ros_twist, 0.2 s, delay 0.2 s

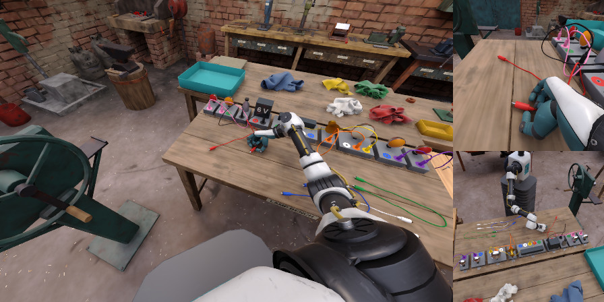R 495 -370 798, -21 49 -84, 92 39 0, 13, tips 17 27 106, 17 66 108, 6 43 75, -10 40 66, -21 39 60. Base. Camera 100 -37 1390, 57 -27 -78, -39 -92 3

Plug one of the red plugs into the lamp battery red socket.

twist: {linear: {x: -0.002, y: -0.001, z: 0.000}, angular: {x: 0.00, y: 0.00, z: 0.00}}
gripper: {position: 0.013}
thumb: {thumb_x: 0.000, thumb_y: 0.000, thumb_z: 0.000}
index: {index_x: 0.000, index_y: 0.000, index_z: 0.000}
middle: {middle_x: 0.000, middle_y: 0.000, middle_z: 0.000}
ring: {ring_x: 0.000, ring_y: 0.000, ring_z: 0.000}
little: {little_x: 0.000, little_y: 0.000, little_z: 0.000}
cmd_vel: {linear: {x: 0.000, y: 0.000}, angular: {z: 0.00}}
